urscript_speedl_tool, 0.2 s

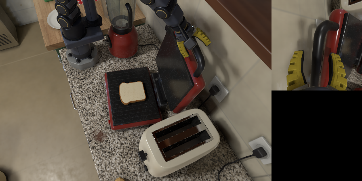R 196 449 411, 65 76 -10, -76 63 -14, 50. Camera 818, 1 87 49, 100 -2 0

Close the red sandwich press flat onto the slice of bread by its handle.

speedl(in_tool([0.003, 0.002, 0.053, 0.00, 0.00, 0.00]), a=5)
rq_move(114)
